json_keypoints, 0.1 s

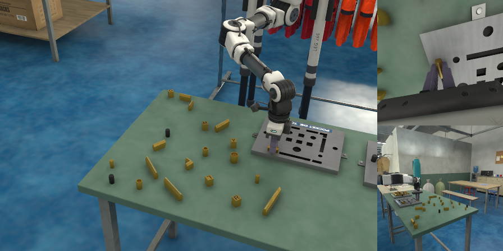R 850 82 33, 0 0 -100, -100 7 0, 11. Base. Camera 2035 154 927, -78 -25 -57, -31 95 1
{"arm": {"points": [850.2, 81.9, 153.3, 865.8, 80.9, 33.3, 834.7, 83.0, 33.3]}, "base": [0.0, 0.0, 0.000]}

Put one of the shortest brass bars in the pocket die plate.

{"arm": {"points": [850.4, 81.1, 153.3, 873.6, 79.5, 33.3, 827.5, 82.6, 33.3]}, "base": [0.0, 0.1, 0.000]}
